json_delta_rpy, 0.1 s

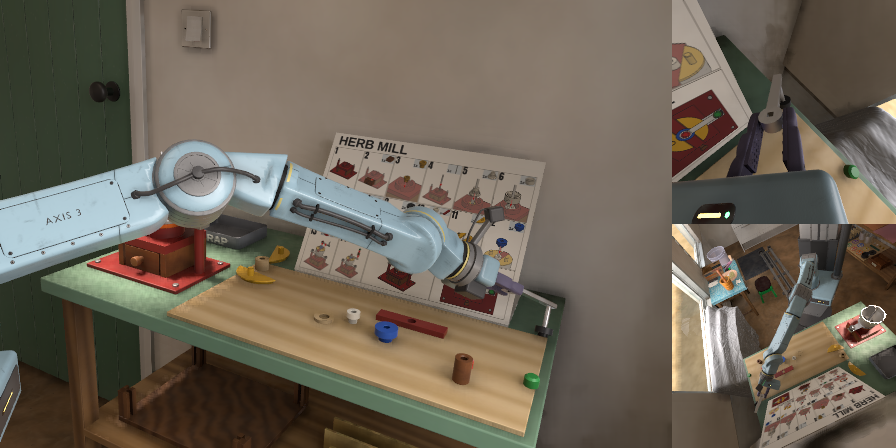R 931 55 90, 90 -8 -42, 13 -89 44, 23. Base. Camera 410 -625 429, 29 91 -30, 96 -28 7

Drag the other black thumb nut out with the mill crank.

{"arm": {"position": {"x": -1.4, "y": -0.9, "z": -0.6}, "rotation": {"roll": 0.5, "pitch": -0.7, "yaw": -0.2}, "grip": 0.00}}
